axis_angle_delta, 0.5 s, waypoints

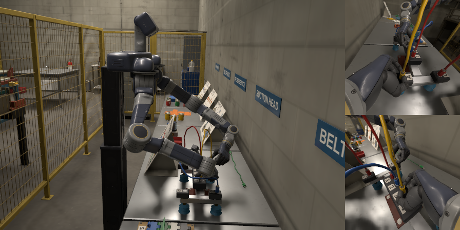R 351 -234 962, -42 54 -73, 77 64 4, 3, tips 22 34 106, 18 59 107, 6 45 62, -10 43 56, -22 42 51. L 411 -73 961, -68 -14 -72, -17 99 -4, 3, tips 21 -33 106, 18 -59 107, 7 -45 62, -10 -43 56, -22 -42 51. Base. Camera 253 -1520 1569, -3 97 -23, 100 4 2

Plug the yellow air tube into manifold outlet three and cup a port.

right position: -0.1 -0.1 -0.5; rotation: -0.67 0.72 0.17 1.1; gripper: 0.7; thumb: 0.0 -0.3 0.0; index: 0.0 0.3 0.0; middle: 0.0 0.0 0.0; ring: 0.0 0.0 0.0; little: 0.0 0.0 0.0
left position: -0.1 0.1 -0.5; rotation: 0.89 -0.46 0.08 1.0; gripper: 0.7; thumb: 0.0 0.3 0.1; index: 0.0 -0.3 0.0; middle: 0.0 0.0 0.0; ring: 0.0 0.0 -0.1; little: 0.1 0.0 0.0
base: 0.0 0.1 0.0
